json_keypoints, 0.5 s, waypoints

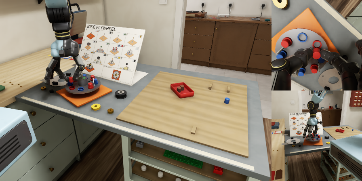R 630 108 108, 0 1 -100, -40 92 1, 14, tips 0 -20 175, 30 95 176, 0 17 178, -30 95 176. Camera -69 -413 474, 84 25 -48, 28 -96 -2
{"arm": {"points": [630.4, 106.4, 228.3, 636.6, 92.0, 108.2, 623.1, 123.0, 108.5], "thumb": [0.0, -20.0, 175.5], "index": [30.3, 95.2, 175.9], "middle": [0.0, 17.0, 177.8], "ring": [-30.3, 95.3, 176.4]}}

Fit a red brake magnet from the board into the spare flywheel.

{"arm": {"points": [602.2, 96.3, 207.4, 624.5, 96.4, 89.1, 616.6, 114.8, 89.3], "thumb": [0.0, -6.4, 170.5], "index": [30.3, 94.9, 176.0], "middle": [0.0, -4.1, 168.8], "ring": [-30.3, 95.2, 176.5]}}
